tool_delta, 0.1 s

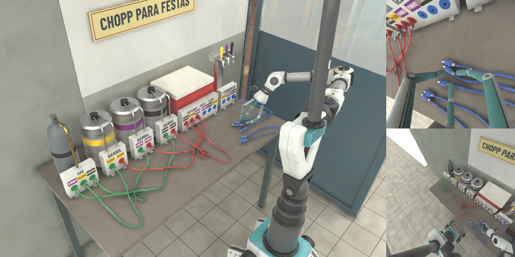R 313 1124 1559, -51 85 -12, 83 52 19, 33, tips 0 -23 200, 20 12 199, -20 12 199. Base. Camera 1973, 0 61 79, 100 -1 0

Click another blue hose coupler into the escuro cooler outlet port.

R502492512506501501494t500501500i499499500m500499500 B500500500
